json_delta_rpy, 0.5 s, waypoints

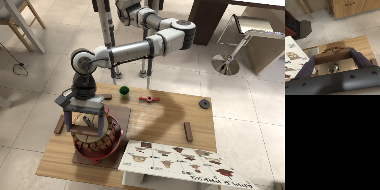R 828 -188 1010, 62 -16 -77, -24 -97 0, 93. Base. Camera 995 -36 1504, -49 9 -86, 11 99 4

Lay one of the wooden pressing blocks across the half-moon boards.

{"arm": {"position": {"x": -5.6, "y": 2.1, "z": -17.0}, "grip": 0.76}, "base": {"forward": -0.1, "left": 0.2, "turn_left": 0.0}}
